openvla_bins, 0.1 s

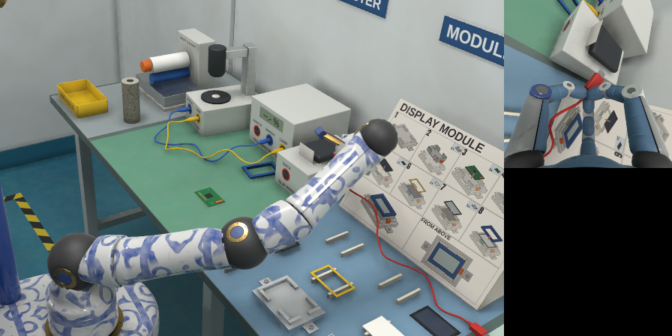R 211 -11 1395, -12 19 97, 84 -50 20, 2, tips 0 -10 133, 6 3 130, -8 5 133. Base. Camera 847, 6 -85 -52

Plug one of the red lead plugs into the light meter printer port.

124 110 129 136 130 129 0 128 128 128 127 128 128 129 128 127 128 128 128
